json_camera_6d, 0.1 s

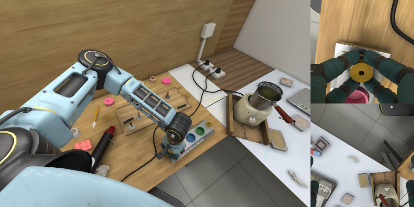R 465 141 86, 0 62 78, -90 -34 27, 112, tips 19 -66 131, 19 66 131, -19 66 131, -19 -66 131. L 71 208 570, -1 62 78, -71 -55 43, 3, tips 19 8 132, 19 -10 132, -19 -10 131, -19 9 131. Base. Head 26 51. Camera 626, 0 -62 -78
{"right": {"position": [0.465, 0.141, 0.086], "rotation": [-0.436, 0.704, -0.561, -0.900, -0.342, 0.271], "gripper": 0.112, "thumb": [0.019, -0.066, 0.131], "index": [0.019, 0.066, 0.131], "middle": [-0.019, 0.066, 0.131], "ring": [-0.019, -0.066, 0.131]}, "left": {"position": [0.071, 0.208, 0.570], "rotation": [-0.701, 0.555, -0.449, -0.713, -0.550, 0.435], "gripper": 0.003, "thumb": [0.019, 0.008, 0.132], "index": [0.019, -0.010, 0.132], "middle": [-0.019, -0.010, 0.131], "ring": [-0.019, 0.009, 0.131]}, "base": [0.000, 0.000, 0.000], "head": [0.450, 0.899]}

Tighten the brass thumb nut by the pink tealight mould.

{"right": {"position": [0.465, 0.141, 0.086], "rotation": [-0.436, 0.704, -0.561, -0.900, -0.341, 0.271], "gripper": 0.112, "thumb": [0.019, -0.066, 0.131], "index": [0.019, 0.066, 0.131], "middle": [-0.019, 0.066, 0.131], "ring": [-0.019, -0.066, 0.131]}, "left": {"position": [0.071, 0.208, 0.570], "rotation": [-0.701, 0.555, -0.448, -0.713, -0.550, 0.435], "gripper": 0.000, "thumb": [0.019, 0.006, 0.132], "index": [0.019, -0.005, 0.131], "middle": [-0.019, -0.009, 0.131], "ring": [-0.019, 0.006, 0.131]}, "base": [0.000, 0.000, 0.000], "head": [0.450, 0.898]}
